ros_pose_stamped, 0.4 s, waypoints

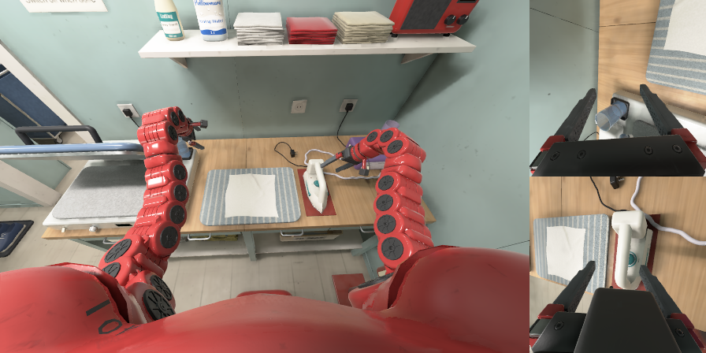R 655 -326 201, 26 40 -88, 0 -91 -41, 79. L 790 265 278, 54 -7 -84, -83 -19 -52, 78. Camera 159 -4 822, 59 -3 -80, -4 -100 0
right_pose: {position: {x: 0.6548, y: -0.3256, z: 0.2008}, orientation: {x: -0.969, y: 0.029, z: -0.126, w: 0.209}}
right_gripper: {position: 0.0785}
left_pose: {position: {x: 0.7897, y: 0.2651, z: 0.2779}, orientation: {x: -0.731, y: 0.620, z: -0.241, w: 0.153}}
left_gripper: {position: 0.0775}

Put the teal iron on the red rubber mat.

finished: true
